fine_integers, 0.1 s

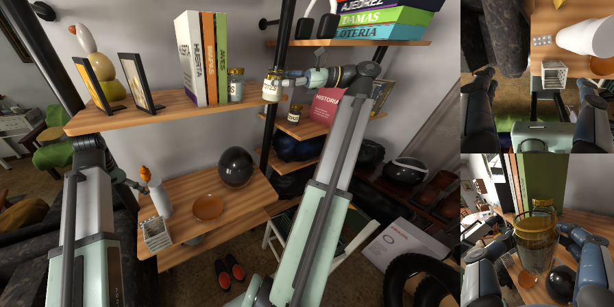R 481 -419 640, 64 76 -9, 76 -65 0, 63, tips 0 -42 145, 12 38 147, -12 38 147. L 562 169 255, 0 0 -100, 0 -100 0, 126, tips 0 75 145, 12 -74 147, -12 -74 147. Camera 40 -39 735, 74 -35 -57, -43 -90 0
48104,-41910,64037,-17941,-8336,-16372,6308,0,-4225,14542,1152,3800,14661,-1151,3786,14666,56243,16922,25529,-31409,3,-54,12610,0,7515,14544,1151,-7409,14653,-1152,-7409,14653

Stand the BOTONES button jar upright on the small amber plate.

47743,-41603,63539,-17929,-8341,-16372,4838,0,-1429,13946,1151,1525,14241,-1152,1495,14238,56227,16942,25531,-31413,-1,-54,12610,0,7515,14544,1151,-7409,14653,-1152,-7409,14653
